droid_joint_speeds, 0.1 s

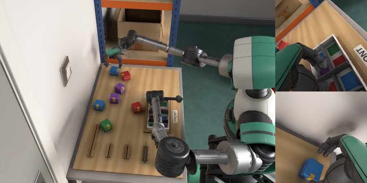R joints 81 32 -41 50 47 -69 7, 745 -345 75, -1 0 -100, 100 -3 -1, 60, tips 15 10 124, 24 84 125, 6 84 125, -10 40 66, -22 39 59. L joints 113 26 -105 105 101 -40 -7, 447 -91 59, 1 -3 -100, -16 99 -3, 24, tips 15 -27 124, 24 -66 125, 7 -67 125, -10 -41 61, -22 -40 55. Torso joints 180. Base. Camera 345 778 1016, 16 -70 -70, -97 -23 1

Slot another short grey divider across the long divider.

[0.01, -0.01, 0.00, -0.02, 0.00, 0.00, -0.01, 0.38, 0.000, 0.000, 0.000, 0.000, 0.000, 0.000, 0.000, 0.000, 0.000, 0.000, 0.000, 0.000, 0.000, 0.000, 0.000, 0.16, 0.12, -0.08, 0.34, -0.09, 0.00, 0.20, 0.75, 0.000, 0.000, 0.000, 0.000, 0.000, 0.000, 0.000, 0.000, 0.000, 0.001, 0.002, 0.014, 0.000, 0.000, 0.000, -0.002, 0.000, 0.000, 0.00]
